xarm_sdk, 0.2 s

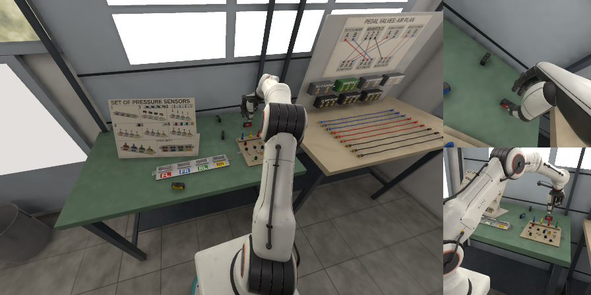R 790 -280 930, 0 0 -100, 100 -3 0, 39, tips 21 36 177, 34 97 178, 9 96 178, -14 57 94, -30 56 84. Base. Camera 21 131 1492, 68 -21 -70, -30 -95 0
arm.set_servo_cartesian([790.4, -279.8, 930.1, -180.0, -0.2, 88.1])
arm.set_gripper_position(243)
arm.move_thumb(21.1, 36.3, 176.9)
arm.move_index(34.1, 96.8, 178.1)
arm.move_middle(8.6, 96.4, 178.1)
arm.move_ring(-14.0, 57.3, 93.9)
arm.move_little(-30.3, 55.8, 84.3)
base.move(0.0, 0.0, 0.0)

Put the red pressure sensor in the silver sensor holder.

arm.set_servo_cartesian([788.7, -280.9, 931.2, -180.0, -0.2, 88.1])
arm.set_gripper_position(245)
arm.move_thumb(21.0, 36.2, 176.9)
arm.move_index(34.1, 96.9, 178.2)
arm.move_middle(8.6, 96.6, 178.1)
arm.move_ring(-14.1, 57.3, 94.2)
arm.move_little(-29.7, 55.7, 84.0)
base.move(0.0, 0.2, 0.0)
